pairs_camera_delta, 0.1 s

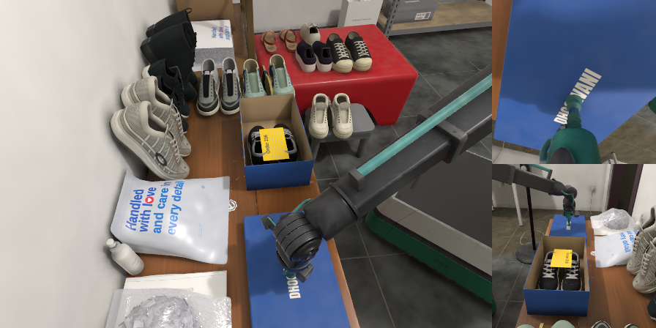R 103 251 624, 7 64 76, 70 -58 43, 0. Camera 1101, -6 -65 -76

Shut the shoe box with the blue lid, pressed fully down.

position x=-3 y=-33 z=-22
